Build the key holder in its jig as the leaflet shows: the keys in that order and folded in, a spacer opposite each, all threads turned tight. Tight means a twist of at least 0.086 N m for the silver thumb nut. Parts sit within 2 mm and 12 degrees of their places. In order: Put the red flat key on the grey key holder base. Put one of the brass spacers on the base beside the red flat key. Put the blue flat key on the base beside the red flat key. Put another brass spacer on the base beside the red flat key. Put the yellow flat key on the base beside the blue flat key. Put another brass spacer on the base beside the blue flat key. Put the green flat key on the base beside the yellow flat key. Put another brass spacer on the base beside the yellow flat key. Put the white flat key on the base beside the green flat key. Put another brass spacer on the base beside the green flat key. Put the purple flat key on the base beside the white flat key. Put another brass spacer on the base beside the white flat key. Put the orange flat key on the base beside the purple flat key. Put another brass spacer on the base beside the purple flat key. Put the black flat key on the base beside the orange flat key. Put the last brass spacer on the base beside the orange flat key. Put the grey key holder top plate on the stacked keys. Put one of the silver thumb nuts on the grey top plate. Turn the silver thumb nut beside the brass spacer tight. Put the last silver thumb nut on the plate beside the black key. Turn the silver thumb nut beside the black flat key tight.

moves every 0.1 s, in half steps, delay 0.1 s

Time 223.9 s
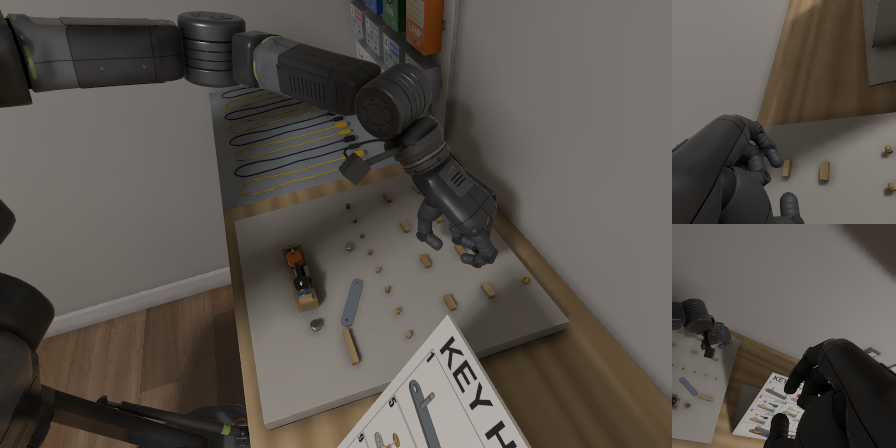C545 R457493312500600499600500500011t518529606i517565608m506544574r490540566l479539560e442473239 L530609340499600500419499559015t517474607i517432608m507456574r490460566l479461559e449554403

L595504501501386496500
L587518499501396496500
L577538499503408497500
L560550498503426499500
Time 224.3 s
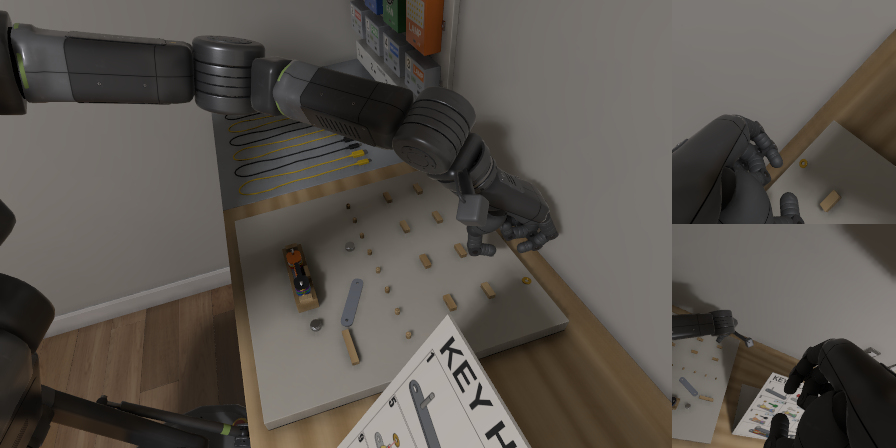C545 R457493312500600499600500500011t518529606i517565608m506544574r490540566l479539560e442473240 L550613340499600499401499484015t517474607i517432608m507456574r490460566l479461559e459558380

L545554499503442499500
L525542500503464499500
L509522499503482497500
hold
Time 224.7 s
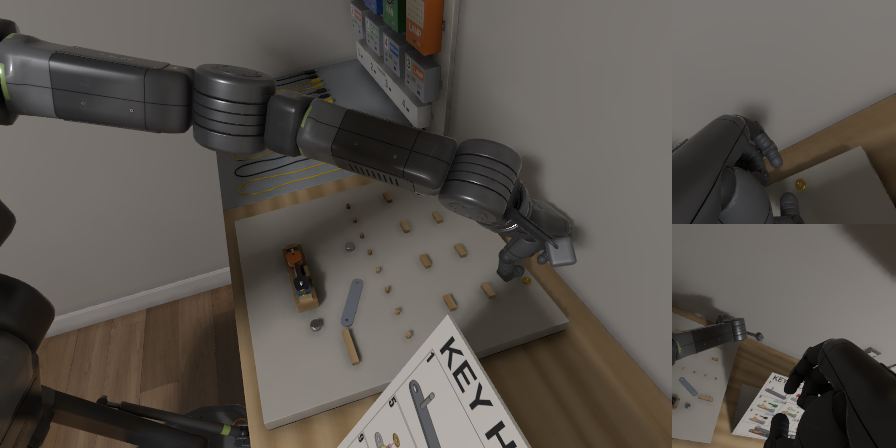C545 R457493312500600500600500500011t518529606i517565608m506544574r490540566l479539560e442473240 L556621340499600499409499458015t517474607i517432608m507456574r490460566l479461559e462559364

L498498499
hold
hold
Lt500497500i500503500
L496502499t500499499i500502499
